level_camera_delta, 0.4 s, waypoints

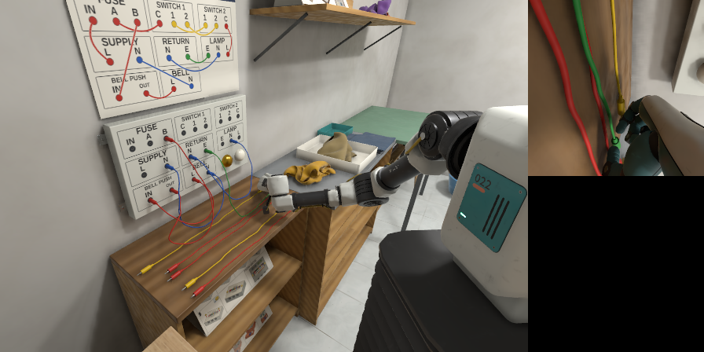R 38 599 995, 41 64 65, -82 -3 56, 10, tips 17 29 107, 17 65 108, 6 43 74, -10 40 66, -21 39 60. Base. Camera 1404, 0 47 88, 100 0 0

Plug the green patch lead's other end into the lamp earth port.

R500502499500500501501t505500500i500500500m500500499r500500500l500499500 B500500500
